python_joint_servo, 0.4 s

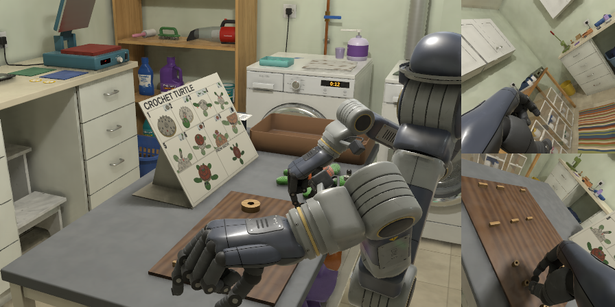R joints 7 29 -59 105 18 -82 16, 393 83 56, 0 0 -100, 70 72 0, 1, tips 15 36 124, 16 61 125, 6 44 68, -10 40 60, -21 40 54. L joints 93 35 9 102 47 -90 -38, 179 679 225, 36 34 -87, -64 -59 -50, 27, tips 15 -18 124, 15 -76 125, 7 -44 74, -10 -40 66, -21 -39 60. Torso joints 553. Base. Camera -176 1064 597, 59 -73 -35, -78 -63 0
right.servo_j([0.119, 0.512, -1.035, 1.835, 0.311, -1.435, 0.272])
right.gripper.move(0.001)
right.move_thumb(0.015, 0.036, 0.124)
right.move_index(0.016, 0.061, 0.125)
right.move_middle(0.006, 0.044, 0.068)
right.move_ring(-0.010, 0.040, 0.060)
right.move_little(-0.021, 0.040, 0.054)
left.servo_j([1.616, 0.619, 0.164, 1.776, 0.822, -1.570, -0.661])
left.gripper.move(0.027)
left.move_thumb(0.015, -0.018, 0.124)
left.move_index(0.015, -0.076, 0.125)
left.move_middle(0.007, -0.044, 0.074)
left.move_ring(-0.010, -0.040, 0.066)
left.move_little(-0.021, -0.039, 0.060)
torso.move(0.553)
base.move(0.000, 0.000, 0.000)

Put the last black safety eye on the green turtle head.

right.servo_j([0.106, 0.534, -1.022, 1.844, 0.327, -1.459, 0.282])
right.gripper.move(0.000)
right.move_thumb(0.016, 0.043, 0.122)
right.move_index(0.017, 0.055, 0.124)
right.move_middle(0.006, 0.045, 0.065)
right.move_ring(-0.010, 0.043, 0.057)
right.move_little(-0.021, 0.041, 0.053)
left.move_index(0.015, -0.075, 0.125)
left.move_little(-0.022, -0.040, 0.059)
